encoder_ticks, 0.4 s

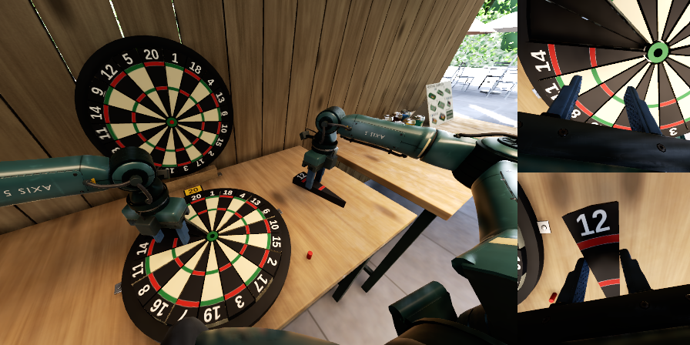R joints 91 64 -89 96 -89 91 11, 472 -357 911, 1 2 -100, 35 -94 -2, 42. L joints 104 30 -106 108 -82 77 51, 418 83 898, 2 -2 -100, -42 -91 1, 57. Torso joints 329. Base. Camera 112 -30 1273, 76 -28 -59, -34 -94 0
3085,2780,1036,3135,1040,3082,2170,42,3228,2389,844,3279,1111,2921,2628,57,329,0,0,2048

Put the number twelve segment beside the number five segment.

3075,2607,1048,3153,1029,3072,2286,36,3264,2628,807,3487,1076,2936,2705,57,330,0,0,2048
